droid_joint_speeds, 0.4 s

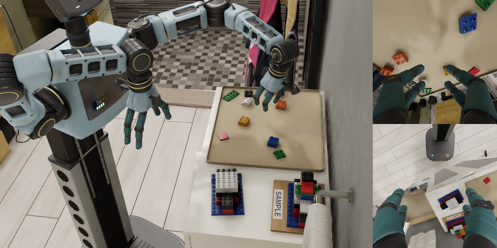R joints 157 29 -124 117 -36 77 153, 338 -84 285, 0 0 -100, 0 100 0, 112, tips 19 -66 131, 19 66 131, -19 66 131, -19 -66 131. L joints 102 60 -109 84 -79 97 -77, 465 376 102, -26 4 -97, -18 -98 1, 39, tips 19 28 131, 19 -27 131, -19 -27 131, -19 27 131. Torso joints 795. Base. Camera 984 -759 1062, -47 61 -64, 83 55 -8

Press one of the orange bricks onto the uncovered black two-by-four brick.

[0.00, 0.00, 0.00, 0.00, 0.00, 0.00, 0.00, 0.00, 0.000, 0.000, 0.000, 0.000, 0.000, 0.000, 0.000, 0.000, 0.000, 0.000, 0.000, 0.000, -0.09, 0.12, -0.11, -0.46, 0.03, -0.10, -0.11, 0.65, 0.000, 0.000, 0.000, 0.000, 0.000, 0.000, 0.000, 0.000, 0.000, 0.000, 0.000, 0.000, -0.001, 0.000, 0.000, 0.000]
